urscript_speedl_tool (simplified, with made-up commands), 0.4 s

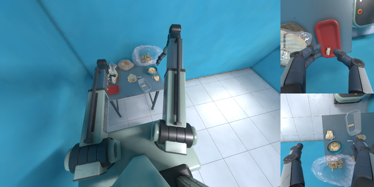R 216 547 635, 0 100 0, -97 0 -23, 126, tips 0 -75 146, 12 74 147, -12 74 147. L -296 722 535, -7 100 0, -2 0 -100, 30, tips 0 24 146, 12 -23 147, -12 -23 147. Camera 1562, 0 86 51, 100 0 0

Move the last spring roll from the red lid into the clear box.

right: speedl(in_tool([0.000, 0.000, 0.000, 0.00, 0.00, 0.00]), a=5)
right: rq_move(0)
right: set_thumb([0.000, 0.000, 0.000])
right: set_index([0.000, 0.000, 0.000])
right: set_middle([0.000, 0.000, 0.000])
left: speedl(in_tool([-0.069, 0.016, 0.070, 0.00, -0.02, 0.17]), a=5)
left: rq_move(190)
left: set_thumb([0.000, 0.000, 0.000])
left: set_index([0.000, 0.000, 0.000])
left: set_middle([0.000, 0.000, 0.000])
